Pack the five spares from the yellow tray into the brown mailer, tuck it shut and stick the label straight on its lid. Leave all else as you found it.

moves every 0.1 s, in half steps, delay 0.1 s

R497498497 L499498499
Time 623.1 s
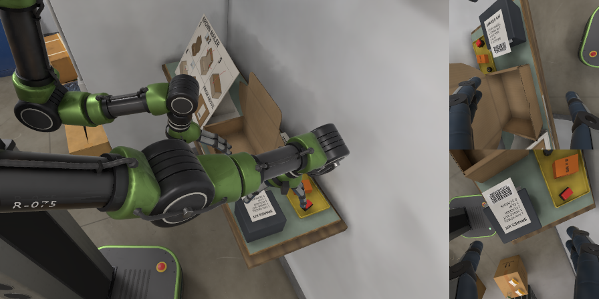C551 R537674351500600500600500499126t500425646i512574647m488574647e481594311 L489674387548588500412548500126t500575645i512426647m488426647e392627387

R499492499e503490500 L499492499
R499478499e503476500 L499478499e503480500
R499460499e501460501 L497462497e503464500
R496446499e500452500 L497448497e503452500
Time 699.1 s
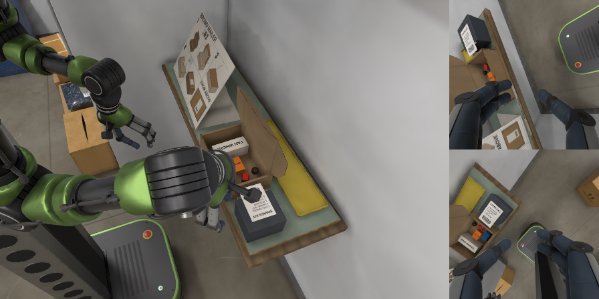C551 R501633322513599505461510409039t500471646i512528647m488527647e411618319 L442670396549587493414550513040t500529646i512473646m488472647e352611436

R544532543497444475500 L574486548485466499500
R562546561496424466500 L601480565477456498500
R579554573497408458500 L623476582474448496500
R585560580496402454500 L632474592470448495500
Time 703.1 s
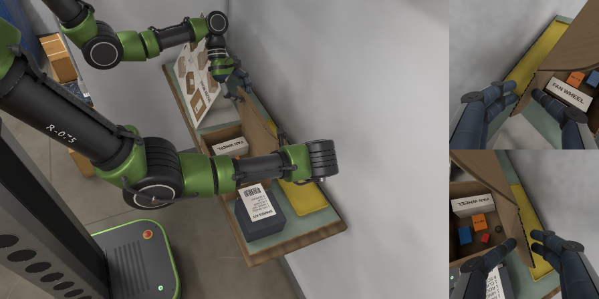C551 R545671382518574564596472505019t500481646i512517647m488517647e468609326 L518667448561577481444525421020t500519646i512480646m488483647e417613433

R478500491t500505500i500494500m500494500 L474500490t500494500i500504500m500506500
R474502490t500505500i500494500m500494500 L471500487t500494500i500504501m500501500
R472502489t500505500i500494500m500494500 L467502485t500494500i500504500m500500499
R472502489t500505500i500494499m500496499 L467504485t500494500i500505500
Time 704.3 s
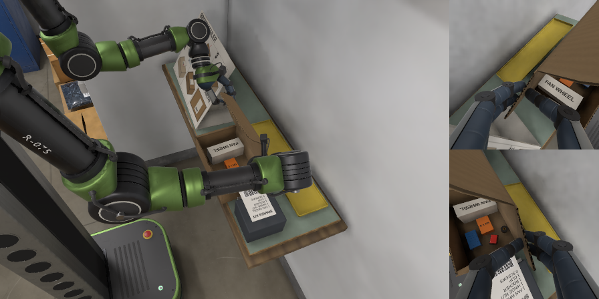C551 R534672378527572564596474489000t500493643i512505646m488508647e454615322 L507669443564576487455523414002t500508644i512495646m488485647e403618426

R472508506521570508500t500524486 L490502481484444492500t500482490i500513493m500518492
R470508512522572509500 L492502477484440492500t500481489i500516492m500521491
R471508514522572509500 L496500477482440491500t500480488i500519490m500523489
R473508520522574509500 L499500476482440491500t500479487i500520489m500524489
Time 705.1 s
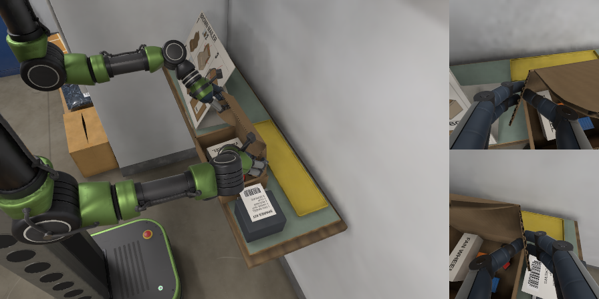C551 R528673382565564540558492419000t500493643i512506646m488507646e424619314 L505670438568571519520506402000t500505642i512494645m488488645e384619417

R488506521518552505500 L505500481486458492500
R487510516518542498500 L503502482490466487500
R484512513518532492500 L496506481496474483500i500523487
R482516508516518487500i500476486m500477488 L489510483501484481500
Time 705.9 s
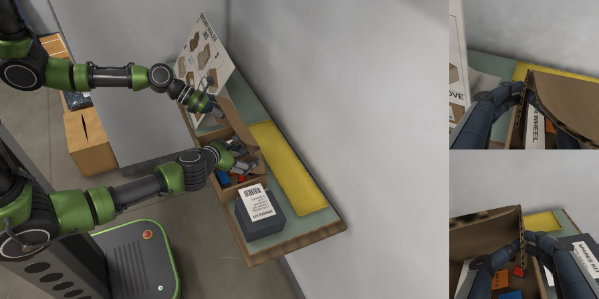C551 R523675384582552525526505404000t500493643i512507646m488506645e416618307 L503672434572561535547494412000t500505642i512493646m488490645e373618416

R484528496509498478500 L484522487509502478500
R484528498509498478500 L485522488509502478500
R486528497509500478500 L485522490511502478500
R485528499509498478500t500523487i500475486m500478489 L485524488511502478500
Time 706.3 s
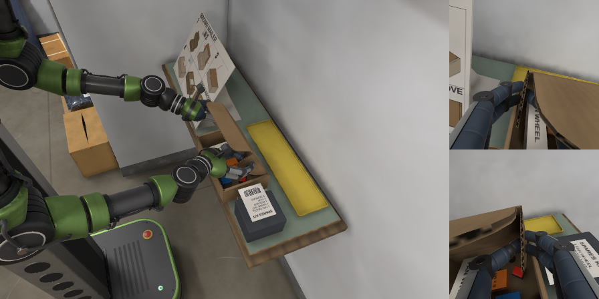C551 R520679383588540528527507404000t500493643i512507646m488506645e414618306 L500675433579549538547493412000t500505642i512493645m488490645e369617415

R488528498509498478500 L485524488511502478500
R488528498509498478500 L487526489509502478500
R488528498509500478500 L487526490509502476500
R489534496507498471500 L487532490515504473500
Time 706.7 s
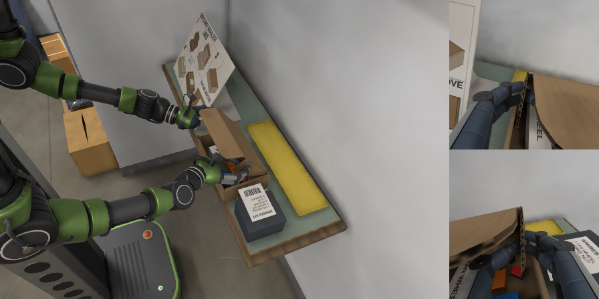C551 R518682382592527530528508404000t500492644i512507646m488506646e416618306 L497679431584536540545492411000t500505642i512493645m488490645e367617416

R488538493505494465500 L484538492520506469500
R490540492502490462500 L485538494522508470500
R492536493500490466500 L486534497522508472500
R495524496499492476500 L492522499515506482500
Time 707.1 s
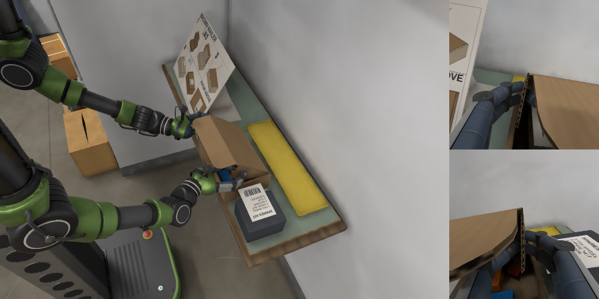C551 R516687380594507533533506406000t500492644i512507646m488505646e422619311 L494684430590518540541494409000t500505643i512493645m488490645e371618416

hold
L500504500505502498500
hold
R499502502
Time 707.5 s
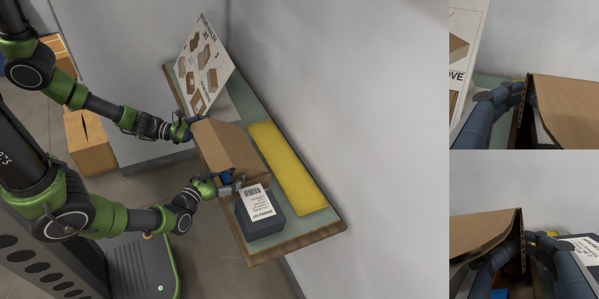C551 R515689380594500535535503406000t500492644i512506645m488505646e428619316 L493686430592510539540496408000t500506643i512493645m488491645e376619417

hold
R500500500500500500500
hold
hold
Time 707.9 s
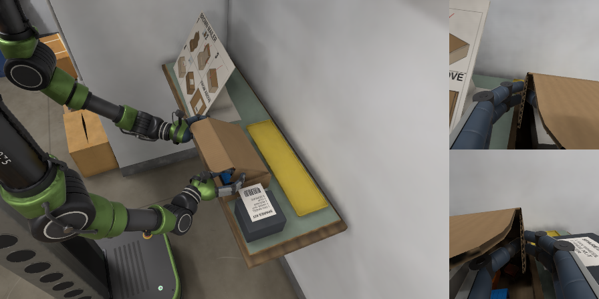C551 R515689380594500535535503406000t500492644i512506645m488506646e428619316 L493686430592510539539496408000t500506643i512493645m488491645e376619417

hold
R500500500500500500500 Lt500480488i500525485m500515492
hold
hold
hold
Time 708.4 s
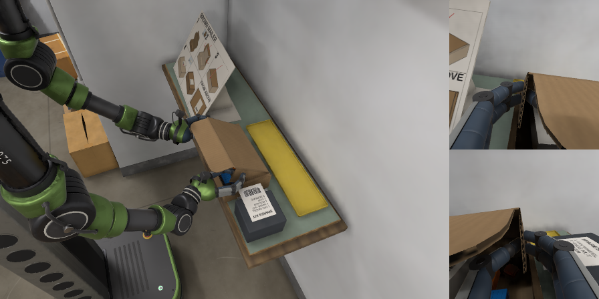C551 R515689379594500535535503406000t500492644i512506645m488506646e428619316 L493686430592510539539496408000t500506643i512493645m488491645e376619417

hold
Rt500513494i500487494m500489495
Rt500501500i500499500m500499500
Rt500499500i500501500m500501500
Rt500497500i500502500m500502500
Rt500496499i500503499m500503499
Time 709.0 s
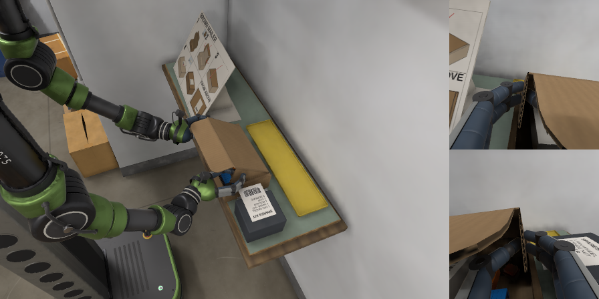C551 R515689379594500535535503406000t500491645i512507646m488507647e428619316 L493686430592510539539496408000t500506643i512493645m488491645e376619417

Rt500492500i500508500m500509499
Rt500494501i500509500m500509499
Rt500496501
Rt500498501i500503501m500503501
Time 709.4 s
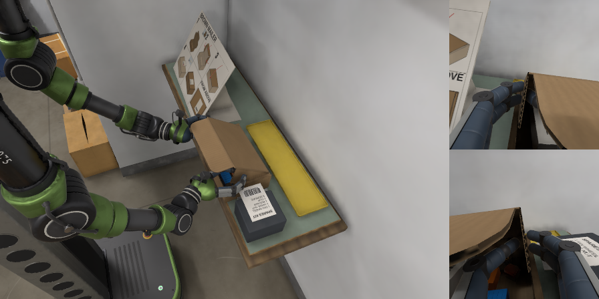C551 R515689380594500535535503406013t500484644i512514646m488515646e428619316 L493686430592510539539496408000t500506643i512493645m488491645e376619417

Rm500500501 Lm500514493
R491500496
R479504494498498499500m500499500
R459506484
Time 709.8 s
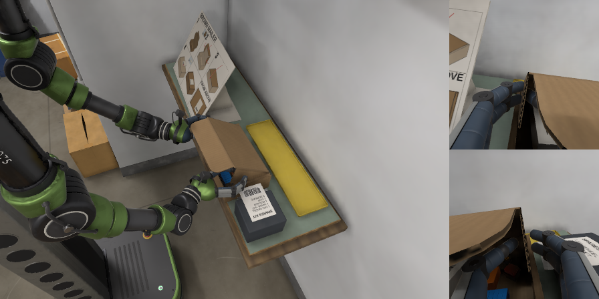C551 R515689380594500535535503406018t500482645i512517647m488518647e428619316 L493686430592510539539496408000t500506643i512493645m488491645e376619417

R440506472
R431504456500500500500
R429502440
R443492431
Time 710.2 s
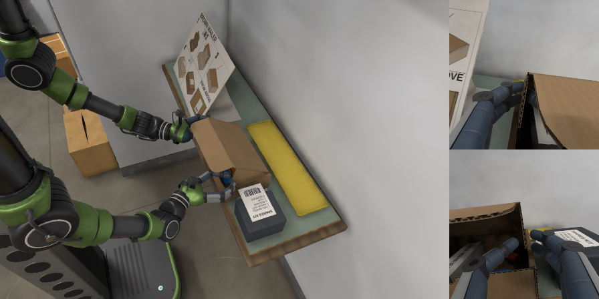C551 R505691375593500536536502407018t500482645i512517647m488517647e422619311 L493686430592510539539496408000t500506643i512493645m488491645e376619417

R459480428498496499500
R477474444493488497500t500491500i500508500m500508500
R489476468484476496500t500484500i500516500m500516500
R497480492476462495500
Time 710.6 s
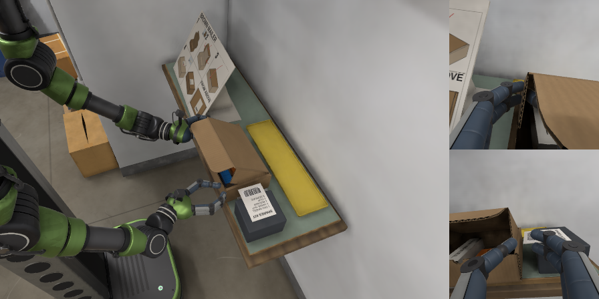C551 R499687364592500539539500408026t500478645i512521647m488521647e409617307 L493686430592510539539496408000t500506643i512493645m488491645e376619417

R498484506467448496500t500491500
R493482508456434498500
R488476504446424501500
R483462504434422504500
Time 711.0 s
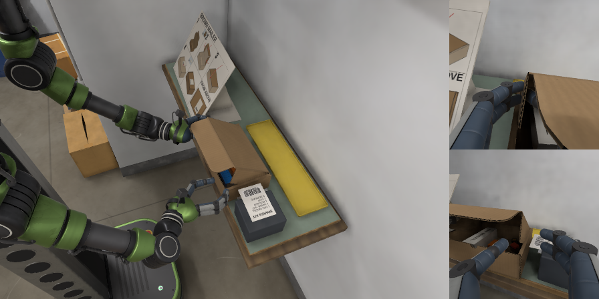C551 R498684365576508565565482426049t500466645i512533647m488533647e405617314 L493686430592510539539496408000t500506643i512493645m488491645e376619417

R483444511422426506500
R484432530411436504500
R487424557404450499500
R490428582402462492500
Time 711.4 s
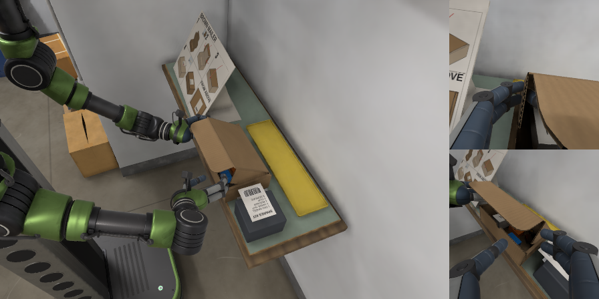C551 R494676369544543578588462471050t500466646i512533647m488533647e404616315 L493686430592510539539496408000t500506643i512493645m488491645e376619417

R491440600407474485500
R494454609413482481500
R496472616415490476500
R499486620417494470500 Li500526485m500513494
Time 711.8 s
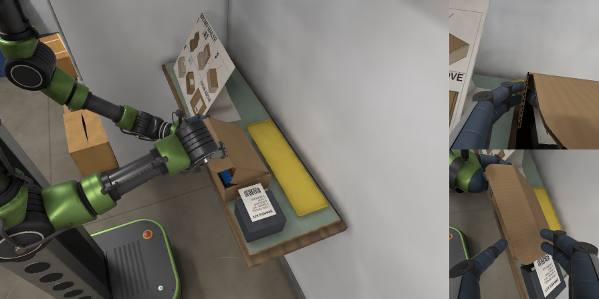C551 R493668384538577551586450510050t500466646i512533647m488533647e414618307 L493686430592510539539496408000t500506643i512493645m488491645e376619417

R500502601434498472500
R500516571456500481500
R501524537478500489500
R501522515
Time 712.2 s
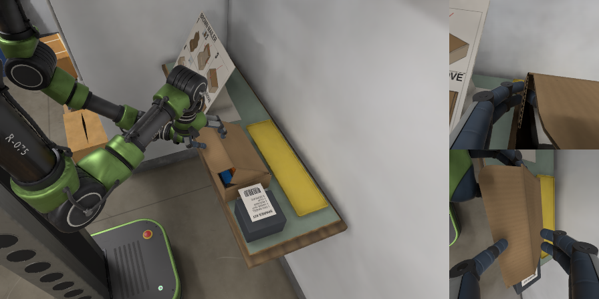C551 R493669399550584522578446530050t500466645i512533647m488533647e431619320 L493686431592510539539496408000t500506643i512494645m488491645e376619417

R499516502
hold
hold
R500502500500500500500
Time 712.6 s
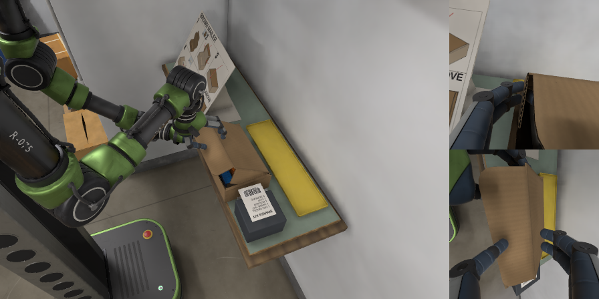C551 R493671400550584521578445532049t500467645i512533647m488533647e432619322 L493686430592510539539496408000t500506643i512494645m488491645e376619417

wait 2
Rt500498501 Lt500487494i500516492m500508497
Lt500498499i500503499m500501500
Lt500501500i500499500m500499500
Rt500498500 Lt500502500i500498500m500498500
Lt500503500i500497500m500497500
Lt500505500i500494500m500495500
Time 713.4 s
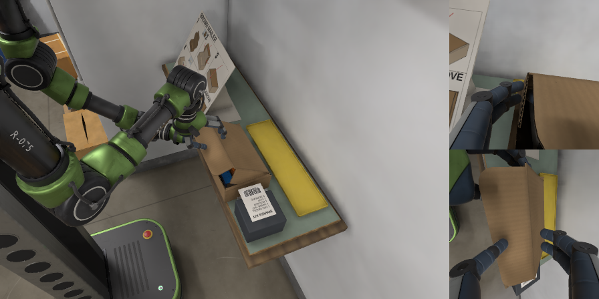C551 R493671401550584520578446532050t500466646i512533647m488533647e432619322 L493686430592510539539497408001t500509644i512491645m488490645e376619417

Lt500508501i500493501m500495501
Lt500509502
Lt500508502
Lt500506502i500498501m500498501
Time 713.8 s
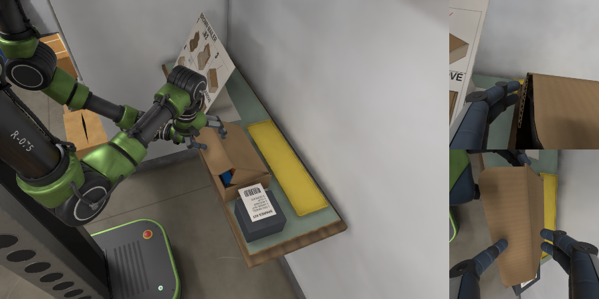C551 R493671401550584520578446532050t500466645i512533647m488533647e432619322 L493686430592510539539497408012t500515644i512486646m488485646e376619417

L493500495t500504501
L482504491m500499500
L463508486t500501500
L439512481t500499500
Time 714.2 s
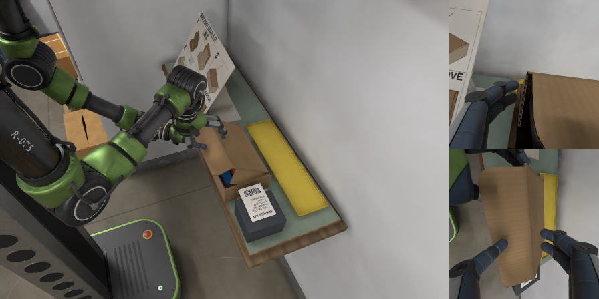C551 R493671401550584520578446532050t500466645i512533647m488533647e432619322 L492687430592510539539497408022t500522646i512483647m488483647e376619417

L421512482t500497499
L407506492t500496499
L409494508
L421472527498498499500
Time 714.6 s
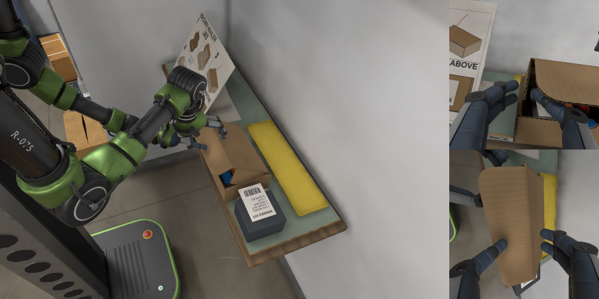C551 R493671401550584521578446532050t500466645i512533647m488533647e432619322 L481689428592511539539497408020t500520646i512483647m488483646e368617416

L450448541493498502500t500507500i500492500m500492500
L494424549483496504500t500515500i500484500m500484500
L541414548475500510500t500519500i500480500m500480500
L589416536468508516500
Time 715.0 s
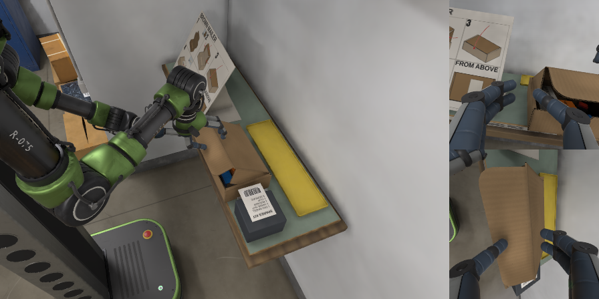C551 R493671401550584521578446532050t500466645i512533647m488533647e432619322 L471682433591513539540493409031t500525645i512477647m488477647e357614407

L622438522467518524500
L643470506471528536500
L650504494477534549500
L652528479484534563500
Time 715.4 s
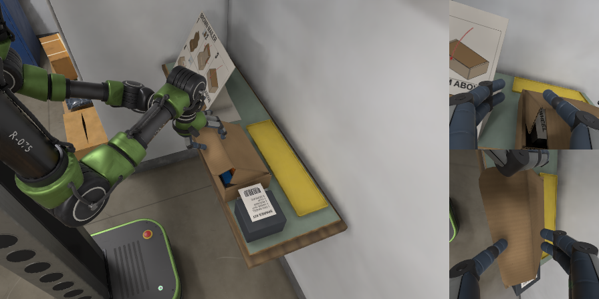C551 R493671400550584521578446532051t500465645i512533647m488533647e432619322 L489671437591530527534482408059t500538645i512463647m488463646e364616407

L650544466491528574500
L652554451495522580500
L643560442498514583500
L627562438501508582500
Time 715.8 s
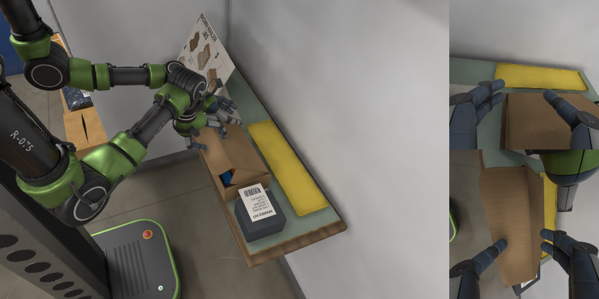C551 R493671401550584520578446532051t500465645i512533647m488533647e432619322 L512677433580559510524484404060t500539645i512462647m488462646e390619419

Rt500501500 L606562438502504578500
Rt500501500 L579566445502502567500
L550568453501500552500
L519562469500498532500
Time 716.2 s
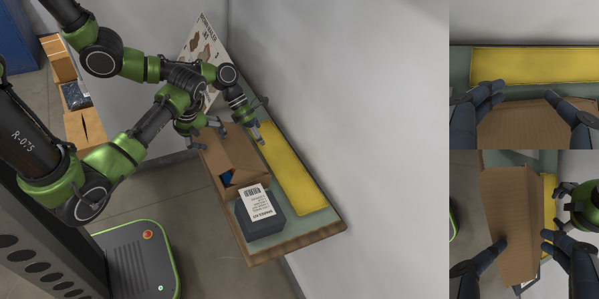C551 R493671401550584521578446532051t500465645i512533647m488533647e432619322 L534691423542590507524496403060t500539645i512462647m488462646e425611424

L495554479
L485538490500500506500
L485522494
L489510496
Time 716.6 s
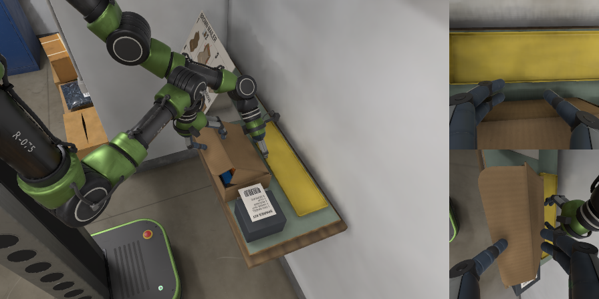C551 R494671400550584521578446532050t500466645i512533647m488533647e432619322 L536701418529595508525500403060t500539645i512462647m488462646e441602424

hold
hold
hold
hold
